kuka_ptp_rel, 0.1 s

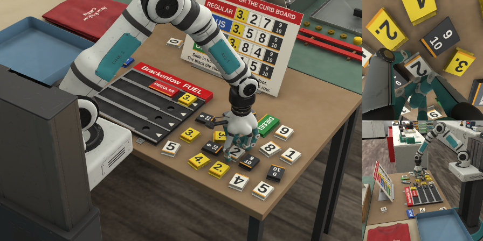R joints 35 38 110 -1 33 -30, 464 -286 17, -2 0 -100, 100 -7 -2, 63, tips 0 -53 147, -20 7 93, 19 26 147, -19 26 147, 13 4 121. Torso joints 665. Base. Camera -823 -895 1280, 65 42 -63, 54 -84 0

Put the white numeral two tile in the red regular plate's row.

GRIP(54.1)
SET_thumb({thumb_x 0.0, thumb_y 11.3, thumb_z -0.5})
SET_middle({middle_x -2.9, middle_y -3.5, middle_z 0.2})
SET_ring({ring_x 3.1, ring_y -3.3, ring_z 0.1})
